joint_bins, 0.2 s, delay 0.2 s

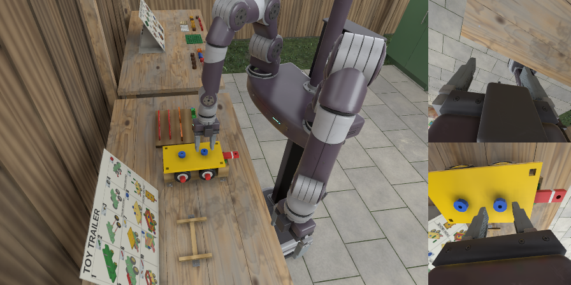R joints -20 20 52 97 40 5 -101, 366 -62 916, 10 10 -99, -98 16 -8, 50. L joints 41 29 18 113 0 19 -40, 319 412 982, 0 0 -100, 1 -100 0, 94. Torso joints 806. Base. Camera 673 668 1693, -31 -65 -69, -91 41 3

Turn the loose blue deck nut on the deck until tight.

126 143 105 138 69 132 113 135 128 128 128 128 128 128 128 255 128 128 128 128
